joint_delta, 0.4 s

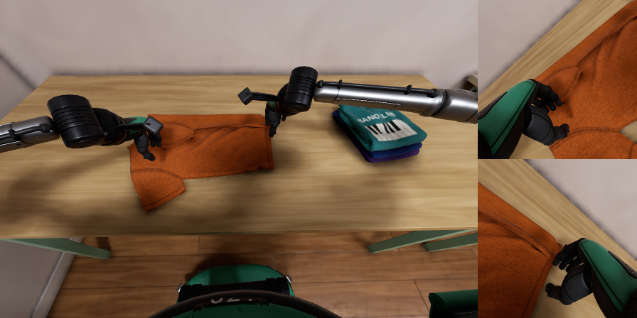R joints 95 49 -97 112 48 -70 77, 545 -136 69, -1 0 -100, 100 -6 -1, 35, tips 15 22 124, 21 71 125, 4 72 125, -12 72 121, -28 74 109. L joints 95 71 -99 130 47 -64 68, 472 204 73, -1 0 -100, -100 4 1, 34, tips 15 -22 124, 21 -72 125, 4 -71 125, -13 -72 121, -28 -74 109. Torso joints 221. Base. Camera 152 -7 459, 58 -5 -81, -7 -100 1

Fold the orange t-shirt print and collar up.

R498494500489501504497501t500499500i500500500m500500500r500500500l500500500 L498494499490501504498500t500500500i499500500m500500500l500500500 B416507499
